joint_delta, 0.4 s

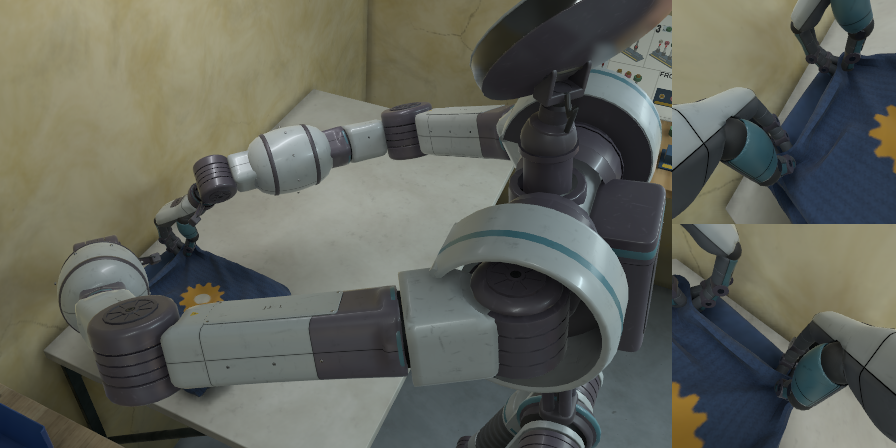R joints 67 31 -70 80 37 -61 48, 820 -112 877, -4 0 -100, 100 7 -4, 2, tips 21 48 151, 30 71 153, 6 72 154. L joints 90 27 -109 67 89 -31 3, 845 75 876, -2 3 -100, -77 64 3, 3, tips 24 -47 152, 30 -71 154, 6 -70 154. Torso joints 556. Base. Camera -29 789 1989, 33 -68 -66, -90 -43 -1

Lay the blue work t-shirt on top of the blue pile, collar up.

R498497502488485519500498t502510497i499492497m500497499 L488494513478511513474497t499486495i499510496m501504498
